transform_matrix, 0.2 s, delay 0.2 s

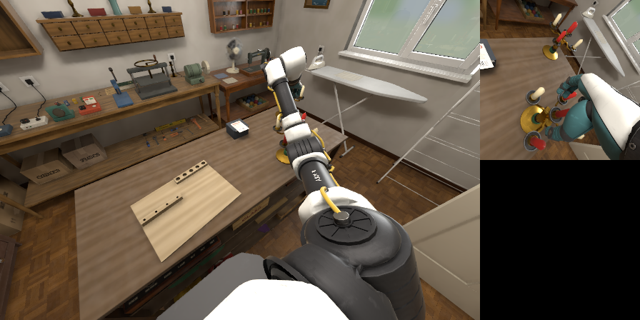R 481 -639 341, -4 1 -100, 50 -87 -3, 67, tips 15 6 124, 24 88 125, 6 88 125, -10 40 66, -21 39 59. Base. Head -37 46. Camera 56 -55 696, 55 -42 -72, -61 -79 0
matrix: 0.866 0.498 -0.041 0.481 0.499 -0.867 0.006 -0.639 -0.033 -0.025 -0.999 0.341; gripper: 0.067; thumb: 0.015 0.006 0.124; index: 0.024 0.088 0.125; middle: 0.006 0.088 0.125; ring: -0.010 0.040 0.066; little: -0.021 0.039 0.059
base: 0.000 0.000 0.000
head: -0.653 0.800

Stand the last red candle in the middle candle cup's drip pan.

matrix: 0.866 0.499 -0.043 0.502 0.499 -0.866 0.007 -0.604 -0.034 -0.028 -0.999 0.356; gripper: 0.066; index: 0.024 0.087 0.125; middle: 0.006 0.087 0.125; little: -0.021 0.040 0.059
head: -0.652 0.800
